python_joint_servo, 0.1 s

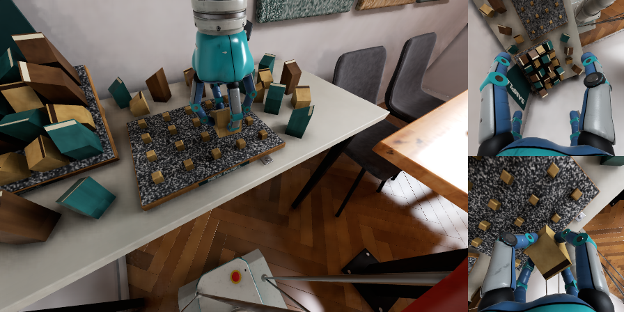R joints 70 38 -75 113 -106 87 87, 372 -107 113, 1 -1 -100, -100 0 -1, 37, tips 0 -25 122, 26 0 122, 0 26 122, -25 0 122. L joints 123 49 -87 63 -59 108 -110, 493 194 515, 0 0 -100, -89 -45 0, 126, tips 0 73 123, 73 0 123, 0 -73 123, -73 0 123. Torso joints 494. Base. Head -23 50. Camera 148 -29 283, 59 -25 -77, -39 -92 0
right.servo_j([1.218, 0.672, -1.315, 1.964, -1.843, 1.510, 1.522])
right.gripper.move(0.037)
right.move_thumb(0.000, -0.025, 0.122)
right.move_index(0.026, 0.000, 0.122)
right.move_middle(0.000, 0.026, 0.122)
right.move_ring(-0.025, 0.000, 0.122)
left.servo_j([2.139, 0.847, -1.515, 1.103, -1.022, 1.886, -1.919])
left.gripper.move(0.126)
left.move_thumb(0.000, 0.073, 0.123)
left.move_index(0.073, 0.000, 0.123)
left.move_middle(0.000, -0.073, 0.123)
left.move_ring(-0.073, 0.000, 0.123)
torso.move(0.494)
base.move(0.000, 0.000, 0.000)
head.move(-0.397, 0.871)

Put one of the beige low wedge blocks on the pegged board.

right.servo_j([1.197, 0.578, -1.363, 1.883, -1.903, 1.468, 1.444])
right.gripper.move(0.023)
right.move_thumb(0.000, -0.001, 0.109)
right.move_index(-0.009, 0.000, 0.101)
right.move_middle(0.000, -0.009, 0.101)
right.move_ring(0.008, 0.000, 0.102)
left.servo_j([2.139, 0.846, -1.515, 1.103, -1.021, 1.886, -1.918])
head.move(-0.396, 0.870)
